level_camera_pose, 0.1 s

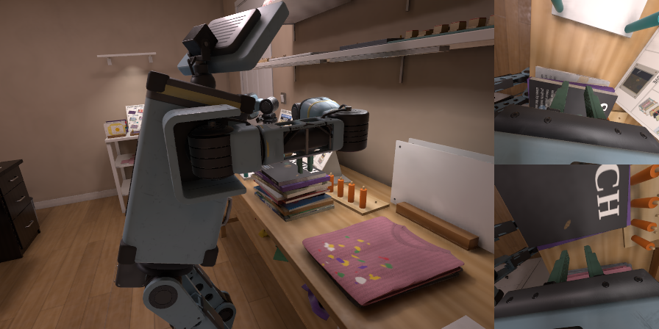R 189 354 981, 1 100 -3, 94 0 34, 30. L 87 353 1264, 0 100 4, 95 -1 33, 30. Base. Camera 535, -2 31 95, 100 7 0
R547589495501600497594500534030 L522588566500600504595499533030 B500500500

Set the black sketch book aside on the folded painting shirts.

R547588495500600497594500534030
